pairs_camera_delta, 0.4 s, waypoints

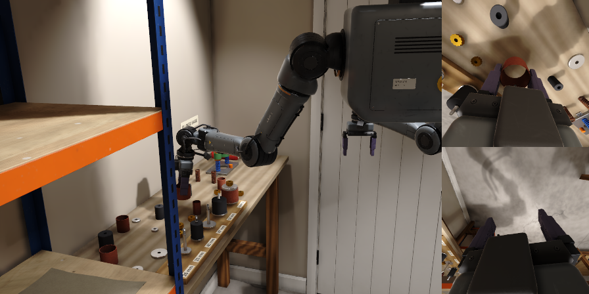R 550 21 1625, 4 96 27, 99 0 -14, 94. L -147 161 1564, -11 96 25, -21 -27 94, 57. Base. Camera 668, -4 -96 -27

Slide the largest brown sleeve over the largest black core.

R: position x=+0 y=+0 z=+0 | L: position x=+107 y=-46 z=-96 rotation rx=+0.0 ry=+4.7 rz=+0.9 grip=-9 | base forward=+0 left=+0 turn_left=+0.0
